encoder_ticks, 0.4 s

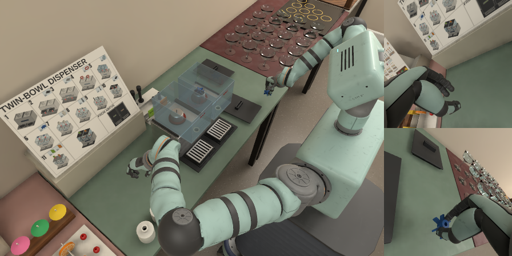R joints 86 88 -119 126 48 -72 144, 407 -393 852, 0 0 -100, 79 -62 0, 5, tips 13 26 104, 13 50 105, 6 38 53. L joints 98 91 -103 120 78 -78 118, 483 380 983, 0 0 -100, -82 -57 0, 20, tips 13 -23 104, 18 -56 106, 3 -55 105. Torso joints 255. Base. Camera 65 618 1807, 40 -48 -78, -76 -64 1
3025,3047,697,3483,2599,1234,3687,5,13,26,104,13,50,105,6,38,53,3159,3089,875,3415,2935,1165,3392,20,13,-23,104,18,-56,106,3,-55,105,255,0,0,2048

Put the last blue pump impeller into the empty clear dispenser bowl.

3157,3089,760,3570,2793,1140,3586,0,14,40,100,15,38,101,6,38,53,3159,3088,875,3413,2935,1166,3392,20,13,-23,105,18,-56,105,3,-55,105,255,0,0,2048
